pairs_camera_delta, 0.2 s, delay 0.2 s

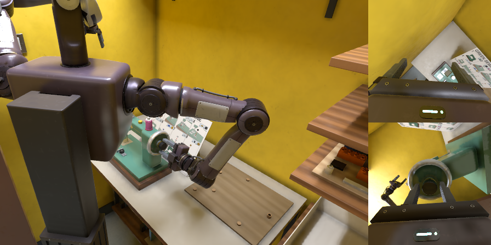R -89 107 1075, -69 -39 62, -30 92 24, 49. L -469 -394 1218, 0 62 78, 99 10 -7, 110. Base. Camera 822, 6 -87 -48

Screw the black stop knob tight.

R: position x=+18 y=+8 z=-18 rotation rx=+6.5 ry=+3.6 rz=-5.8 | L: position x=+0 y=+0 z=+0 | base forward=+0 left=+0 turn_left=+0.0
